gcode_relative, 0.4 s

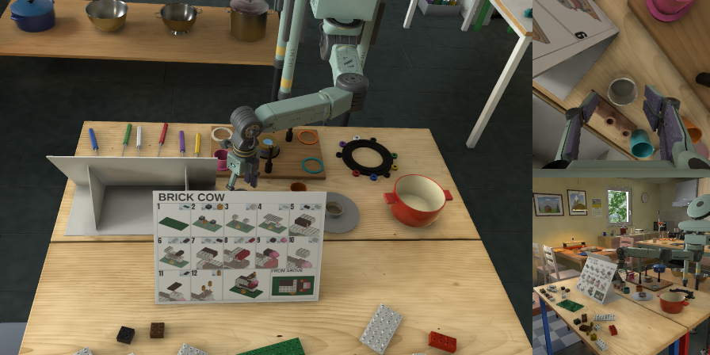R 753 -358 72, 0 0 -100, -69 72 0, 72. Base. Camera 1750 -464 1139, -69 12 -71, 8 99 9

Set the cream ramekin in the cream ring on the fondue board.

G91 G1 X-2.6 Y1.0 Z-23.4 A0.0 B0.0 C-0.5 S72.5
